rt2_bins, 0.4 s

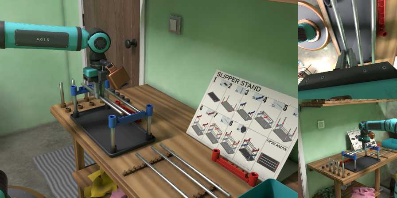R 521 69 180, -1 1 -100, 93 37 0, 11. Base. Camera 428 -1048 671, 23 88 -41, 97 -25 2

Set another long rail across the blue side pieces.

0 128 127 128 128 128 128 255 128 128 128
